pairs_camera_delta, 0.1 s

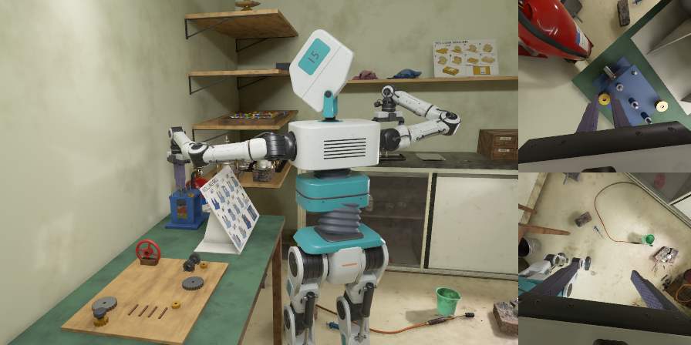R 623 -133 1795, 2 97 24, 97 -8 22, 128. L -385 65 1799, 2 97 25, 73 15 -67, 25. Base. Camera 659, -2 -97 -24

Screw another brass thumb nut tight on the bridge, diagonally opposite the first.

R: position x=+0 y=+0 z=+0 | L: position x=+1 y=+3 z=+0 rotation rx=-0.1 ry=+23.4 rz=+5.5 grip=-25 | base forward=+0 left=+0 turn_left=+0.0
